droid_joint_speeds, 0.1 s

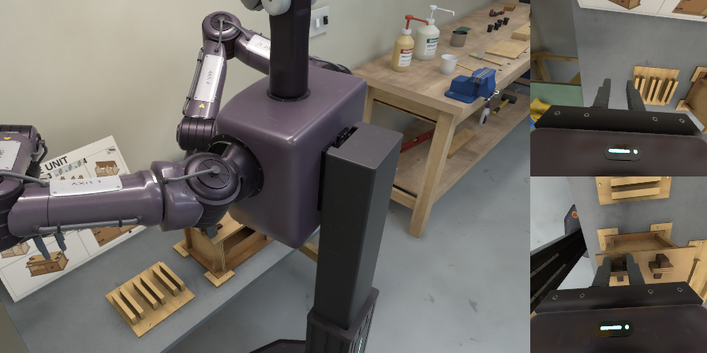R joints 109 -6 -110 119 -62 7 -45, 255 59 158, 0 -1 -100, 98 -19 0, 26. L joints 120 61 -126 103 -78 11 -62, 465 340 210, 0 0 -100, -19 -98 0, 26. Torso joints 830. Base. Camera -313 605 901, 46 -66 -60, -82 -57 -1

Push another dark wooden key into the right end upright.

[0.10, 0.04, 0.14, 0.03, -0.07, 0.14, 0.03, 0.76, 0.00, 0.00, 0.00, 0.00, 0.00, 0.00, 0.00, 0.76, 0.001, 0.000, 0.000, 0.00]
